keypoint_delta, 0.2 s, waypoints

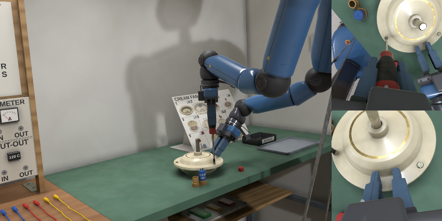R 179 374 1398, -60 74 -31, -46 0 89, 19. L 158 225 1291, 0 100 0, 11 0 99, 30. Base. Camera 438, -1 14 99, 100 6 0

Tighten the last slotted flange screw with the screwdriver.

R499503499503501497499501505 L500504500505501468493501533
